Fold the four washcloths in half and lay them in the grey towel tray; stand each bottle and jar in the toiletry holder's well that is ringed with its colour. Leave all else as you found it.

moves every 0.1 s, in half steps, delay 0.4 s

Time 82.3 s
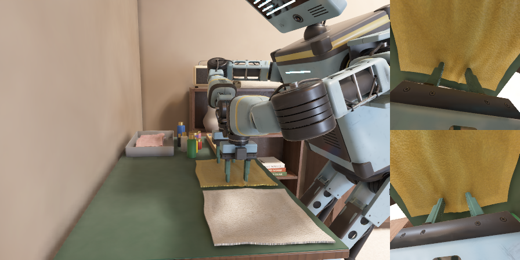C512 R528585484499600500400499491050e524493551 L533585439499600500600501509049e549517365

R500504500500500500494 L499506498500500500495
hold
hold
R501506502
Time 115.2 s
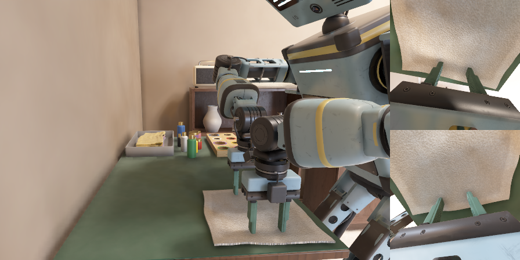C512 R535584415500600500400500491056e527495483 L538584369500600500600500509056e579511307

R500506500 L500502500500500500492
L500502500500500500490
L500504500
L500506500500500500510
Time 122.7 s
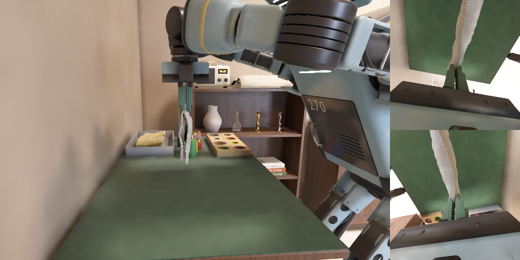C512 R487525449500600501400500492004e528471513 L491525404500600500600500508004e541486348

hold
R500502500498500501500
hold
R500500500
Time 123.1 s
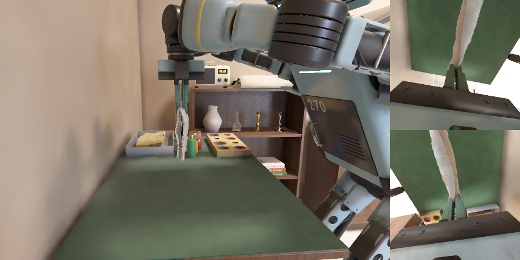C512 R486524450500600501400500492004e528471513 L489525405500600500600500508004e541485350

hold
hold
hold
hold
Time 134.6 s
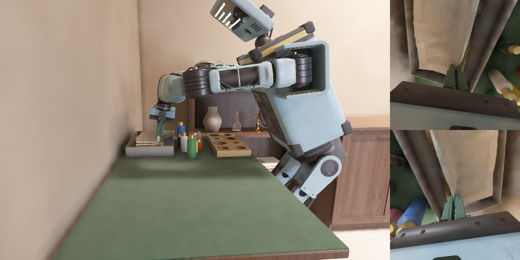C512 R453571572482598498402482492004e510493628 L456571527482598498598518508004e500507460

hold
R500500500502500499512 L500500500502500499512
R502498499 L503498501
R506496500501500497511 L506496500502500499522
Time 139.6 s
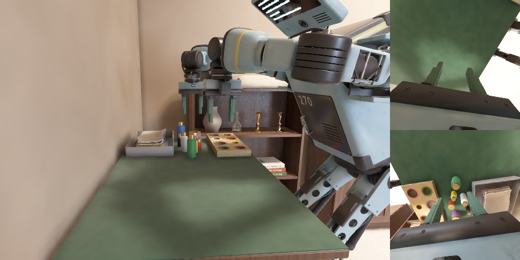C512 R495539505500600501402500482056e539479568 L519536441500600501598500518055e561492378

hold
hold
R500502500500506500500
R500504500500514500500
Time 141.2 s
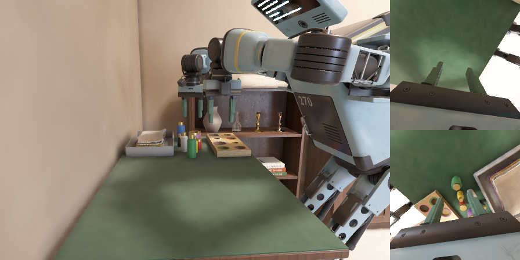C512 R495543506501600500405501532056e538479568 L519537441500600500598500518055e561493378

R500508500500532500500
R500508500500532500500
R500508500500532500500
R500508500500534500500e501492497
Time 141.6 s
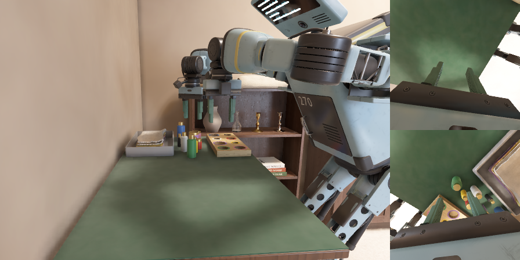C512 R495544506501600500416501554056e538480568 L519536441500600500598500518055e561493378

R500508500500532500500
R500506500501532502500
R500508500500532500500
R500506500500532500500
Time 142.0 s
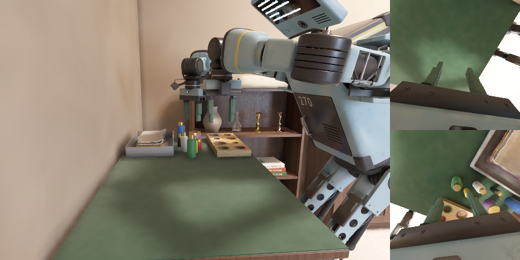C512 R495546506501600500432501573056e538480567 L519537441500600500598500518055e561493378

R500506500500532500500
R500508500500532500500
R500508500500532500500
R500508500500532500500
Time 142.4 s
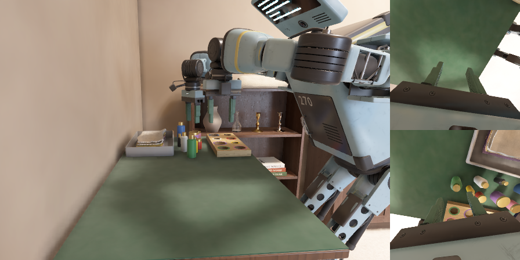C512 R495547506500600500452500588056e538479567 L519537441500600500598500518055e561493378

R500506500500530500500e501492496
R500506500500526500500
R500504500500520500500
R501506502500514500500
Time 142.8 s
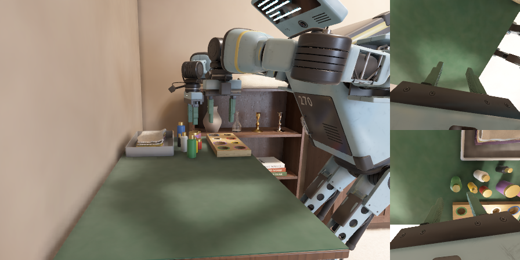C512 R495549506500600500475500597056e538480567 L519537441500600500598500518055e561493378

R500502500500508500500
hold
hold
hold
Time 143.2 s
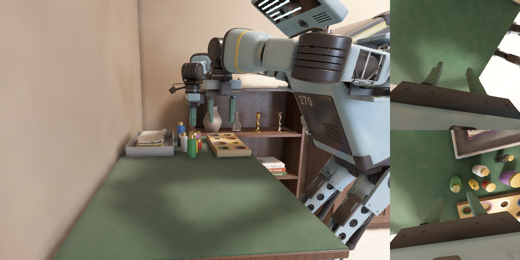C512 R495550506500600500491500600056e538479567 L519537441500600500598500518055e561492378

R497508503
R495518504501500502500
R496530506
R495538504
R495542504
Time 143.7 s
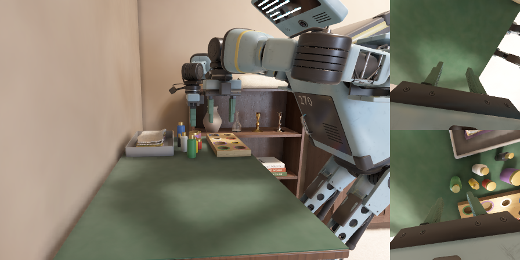C512 R495551506500600500492500600056e538479567 L519537441500600500598500518055e561492378

R498546501
R500550500
R500550500
R500544500e498516494
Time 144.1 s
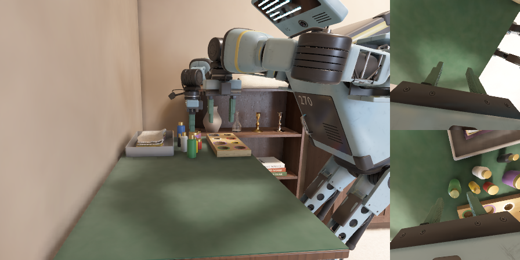C512 R494559507500600501492499600056e537484566 L519537441500600500598500518055e561492378

R500540500
R499530498
R500524500
R500514500
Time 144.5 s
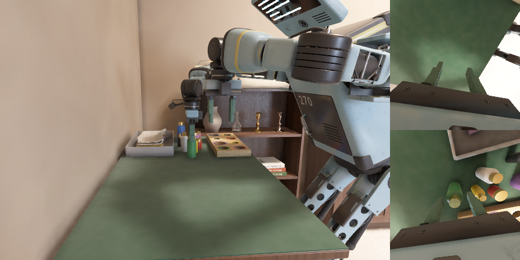C512 R494569507500600501492499600056e537489565 L519537441500600500598500518055e561492378

hold
hold
R500498500498500501497
hold
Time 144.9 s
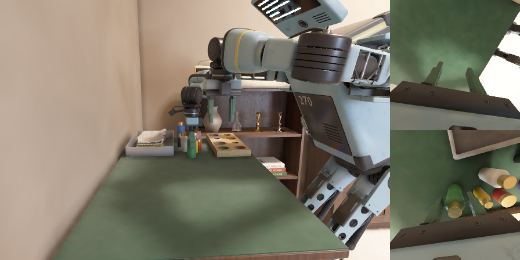C512 R494575507500600501492499600056e536492564 L519537441500600500598500518055e561492378

R499500503500500500497
R500500500
R500500500500500500497
hold
R500500500500500500497
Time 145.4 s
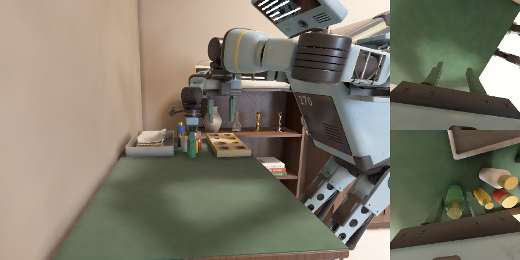C512 R494574507499600500492500600050e536492565 L519537441500600500598500518055e561492378

hold
R500500500500500500497
hold
R500500500500500500497
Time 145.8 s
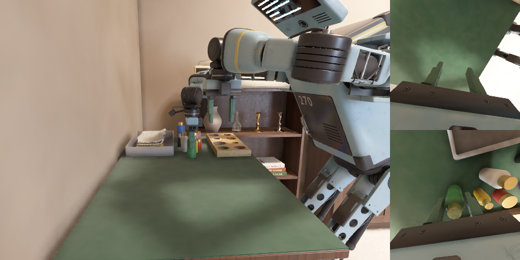C512 R494574507499600500492500600044e536492565 L519537441500600500598500518055e561492378

hold
R500500500500500500497
hold
hold
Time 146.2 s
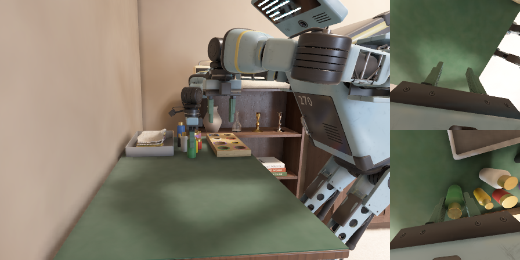C512 R494574507499600500492500600039e536492565 L519537441500600500598500518055e561492378

hold
R500488500
R500474500
R500460500
R504456501
R514458503
R526464508e506468517
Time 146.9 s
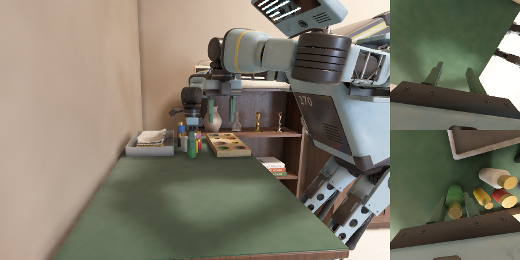C512 R494573507500600500492500600039e536491565 L519537441500600500598500518055e561492378

R543480512
R555492516
R561500516
R561500516501500497500
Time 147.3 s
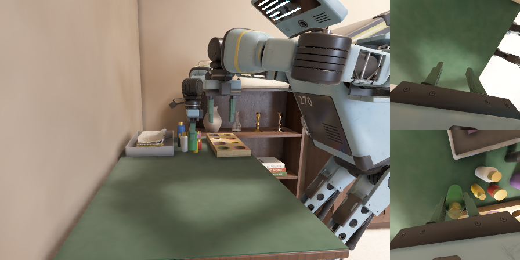C512 R496564507499600500492500600039e538485568 L519537441500600500598500518055e561493378

R562500518
R562500518e513486531
R562500518e512482528
R559500517
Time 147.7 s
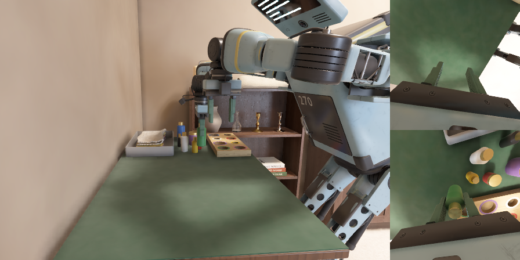C512 R508562510499600500492500600039e540482576 L519537441500600500598500518055e561493378

R554502515
R545504513
R531510508
R516514503
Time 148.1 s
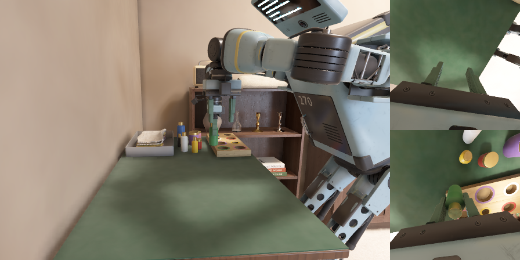C512 R521562514500600500492500600039e543479583 L519537441500600500598500518055e561493378

R507510502
hold
hold
hold
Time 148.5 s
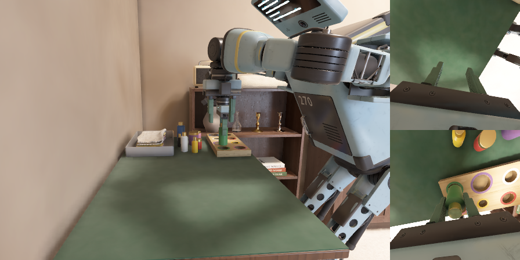C512 R530564517500600500492500600039e544480586 L519536441500600500598500518055e561493378

R497500499
R497502497
R496504495
R497506497
R497508499
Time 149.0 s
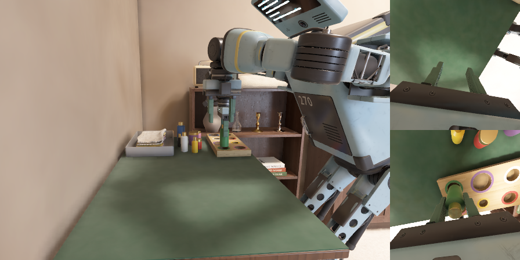C512 R530565517500600500492500600039e544480586 L519537441500600500598500518055e561493378

R500508500
R500510500
R500510500
R500510500
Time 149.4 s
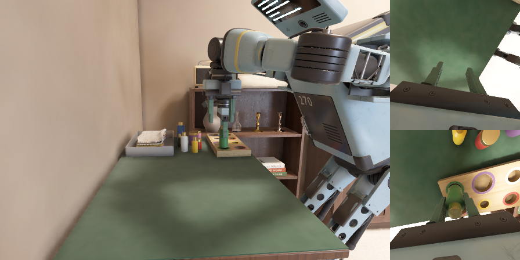C512 R529566516500600500492500600039e544481585 L519537441500600500598500518055e561493378

R500512500
R500512500
R500510500
R500510500
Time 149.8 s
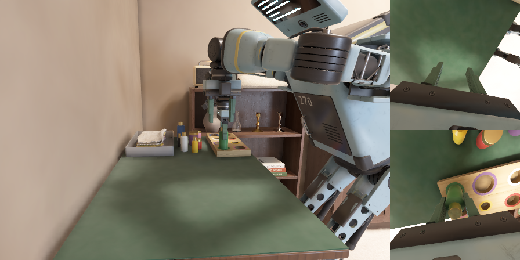C512 R529568516500600500492500600039e543482585 L519537441500600500598500518055e561493378

R500512500e497500492
R500510500
R500500500
hold
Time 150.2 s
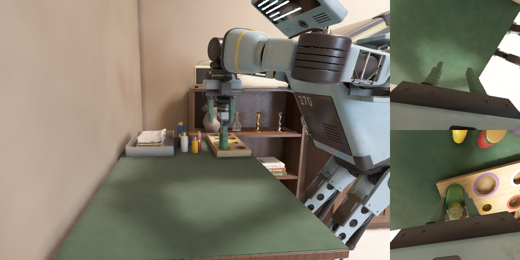C512 R529571516500600500492500600039e543484584 L519537441500600500598500518055e561493378

hold
hold
hold
hold
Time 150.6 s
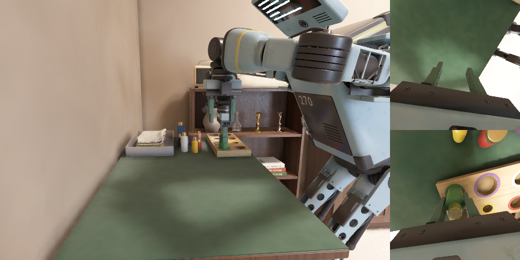C512 R529571516500600500492500600039e543483584 L519537441500600500598500518055e561493378

R500500500500500500514
hold
hold
hold
R500496500
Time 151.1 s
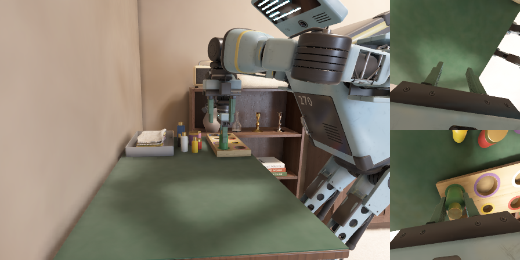C512 R529571516500600500492500600044e543483584 L519537441500600500598500518055e561492378

R500488500
R500478500
R500468500
R500458500
R500452500
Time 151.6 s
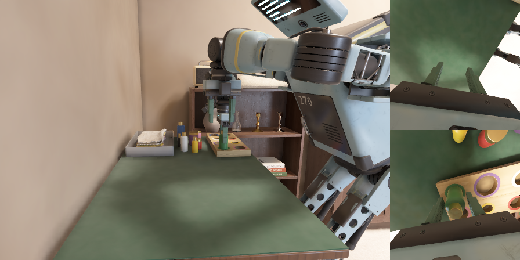C512 R529571516500600500492500600053e543483584 L519537441500600500598500518055e561492378

R499452503
R492458513
R489468523
R486480531
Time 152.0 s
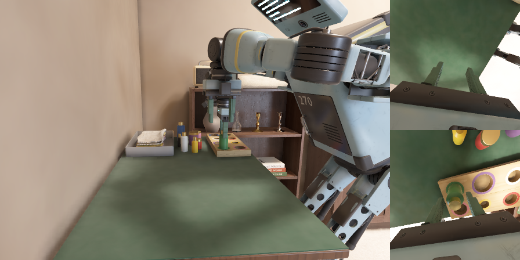C512 R529563516500600500492500600053e544479586 L519537441500600500598500518055e561492378

R484488533
R487492530
R490494520
R495496510
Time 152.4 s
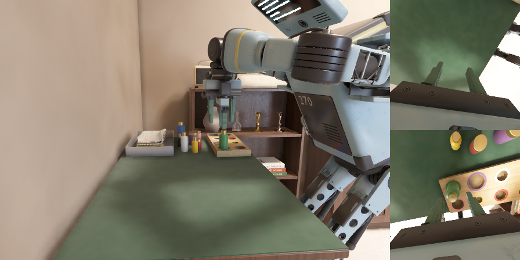C512 R528554520500600500492500600053e548476591 L519537441500600500598500518055e561492378

hold
hold
R495504510
R489508523
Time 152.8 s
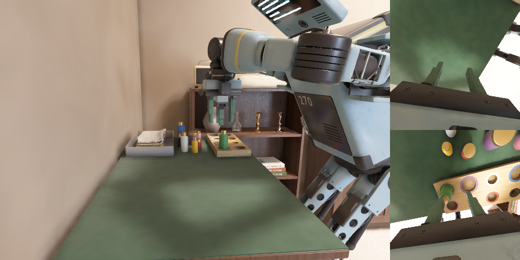C512 R525553525500600500492500600053e550476594 L519537441500600500598500518055e561492378

R485510535
R480512545500500500503
R478514551e520510531
R475514556e522506530
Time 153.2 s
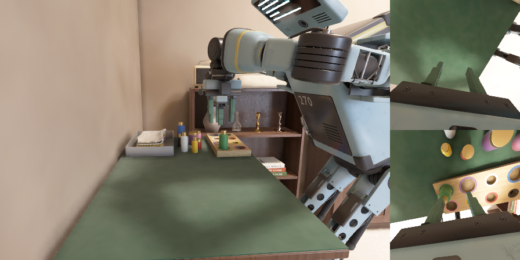C512 R524553527500600500492500600053e551477596 L519537441500600500598500518055e561492378

R474514558
R474514558
R474516558
R474516558500500500503
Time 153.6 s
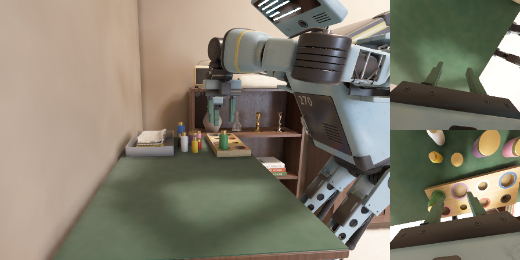C512 R520556537500600500492500600056e555479602 L519537441500600500598500518055e561493378

R474516558
R474516556e514508514
R472516559e512506515
R472514559e514508514
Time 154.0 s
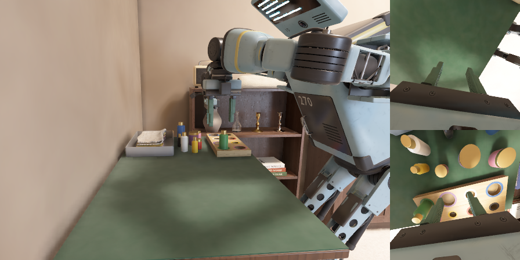C512 R514559550500600500492500600056e559483609 L519536441500600500598500518055e561493378

R476514558
R475516556500500500503
R474516556
R474516556
